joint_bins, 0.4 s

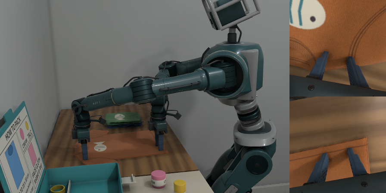R joints 81 -16 -104 80 -97 77 -111, 316 166 14, 0 0 -100, -48 88 0, 40. L joints 84 35 -105 52 98 -73 46, 595 324 15, 0 0 -100, -49 87 0, 40. Torso joints 366. Base. Camera -26 1484 579, 28 -93 -24, -96 -28 -3

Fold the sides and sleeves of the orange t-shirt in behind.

128 128 128 128 128 128 128 93 126 127 128 126 128 129 127 93 128 128 128 128
